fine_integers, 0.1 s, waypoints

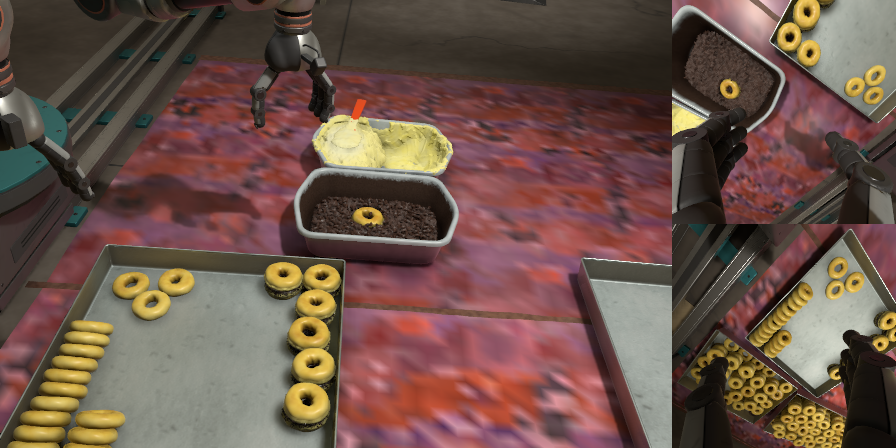R 409 -22 340, 0 0 -100, 0 100 0, 126, tips 0 -75 145, 23 74 147, 0 74 147, -23 74 147. L 378 460 292, -1 0 -100, -35 -94 0, 92, tips 0 58 146, 23 -51 147, 0 -51 147, -23 -51 147. Base. Camera 1105 -251 787, -53 62 -58, 73 68 5
40877,-2205,34014,-1,31410,-2,12610,0,-7530,14509,2303,7361,14675,0,7361,14675,-2303,7361,14675,37804,46045,29247,30887,-5565,-136,9153,0,5841,14567,2303,-5082,14686,0,-5082,14686,-2303,-5081,14686,0,0,0

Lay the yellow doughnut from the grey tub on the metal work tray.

40880,-2203,34002,0,31415,-6,12610,0,-7528,14510,2303,7360,14675,0,7360,14675,-2303,7360,14675,39880,52368,26482,30283,-8461,-24,7828,0,4878,14470,2303,-4580,14687,0,-4580,14687,-2303,-4580,14688,4,-18,-1
